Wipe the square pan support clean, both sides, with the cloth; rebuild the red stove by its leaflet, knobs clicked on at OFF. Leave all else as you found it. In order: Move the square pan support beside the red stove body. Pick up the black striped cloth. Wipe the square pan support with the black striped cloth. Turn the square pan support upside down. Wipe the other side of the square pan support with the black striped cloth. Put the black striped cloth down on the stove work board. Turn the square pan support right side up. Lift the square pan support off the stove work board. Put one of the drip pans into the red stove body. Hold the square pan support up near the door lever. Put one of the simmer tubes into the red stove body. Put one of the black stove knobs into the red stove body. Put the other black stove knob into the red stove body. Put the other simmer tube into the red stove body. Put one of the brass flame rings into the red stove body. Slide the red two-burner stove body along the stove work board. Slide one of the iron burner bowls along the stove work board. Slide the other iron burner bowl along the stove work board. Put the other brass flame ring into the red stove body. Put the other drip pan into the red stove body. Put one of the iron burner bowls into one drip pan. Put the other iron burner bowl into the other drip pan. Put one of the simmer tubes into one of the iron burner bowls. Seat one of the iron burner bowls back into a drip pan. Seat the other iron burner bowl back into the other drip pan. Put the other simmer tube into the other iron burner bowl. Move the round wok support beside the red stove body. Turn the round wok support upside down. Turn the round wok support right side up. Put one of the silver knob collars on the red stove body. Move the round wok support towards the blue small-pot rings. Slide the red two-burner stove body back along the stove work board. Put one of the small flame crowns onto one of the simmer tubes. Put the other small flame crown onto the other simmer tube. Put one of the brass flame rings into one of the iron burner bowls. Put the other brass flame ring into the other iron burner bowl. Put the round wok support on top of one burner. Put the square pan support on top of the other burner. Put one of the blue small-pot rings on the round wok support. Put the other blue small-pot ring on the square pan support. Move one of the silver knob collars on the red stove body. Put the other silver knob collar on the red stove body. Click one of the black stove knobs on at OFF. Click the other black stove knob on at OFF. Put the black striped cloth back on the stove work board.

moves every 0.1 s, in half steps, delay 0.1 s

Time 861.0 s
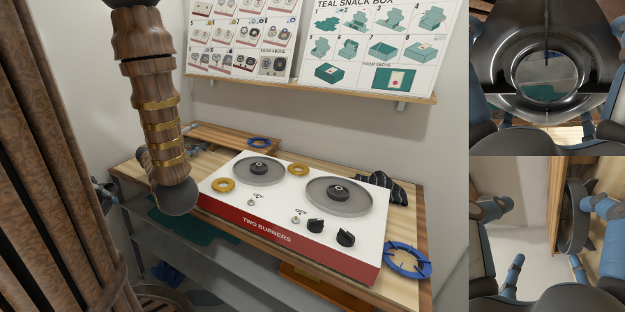C528 R437617520537511592432571519150t500415679i584500678m500585679r416500679e462592366 L359641413512598513401513495195t500626667i627500667m500373667r373500667e321561305

R518498536 Lt494459511
R519498533 Lt494459511
R516498528501502502500 Lt494459511
R510498520 Lt494459511
R508500512500500500500m500499500 Lt494459511
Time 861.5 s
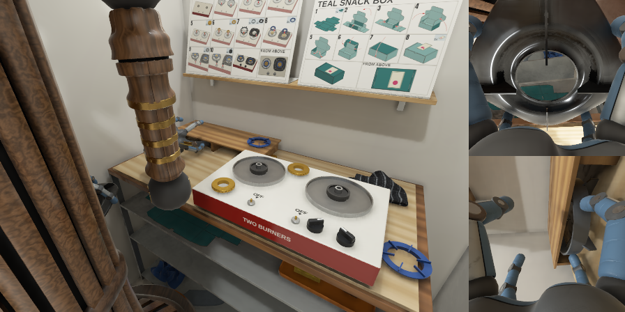C528 R442617529539510592432570521150t500415679i585500679m500585679r416500679e456592371 L359641413512598513401513495195t500626667i627500667m500373667r373500667e321561305

R505498504 Lt494459511
R503498501 Lt494459511
Lt494459511
Lt494459511
Rm501499499 Lt494459511
Lt494459511
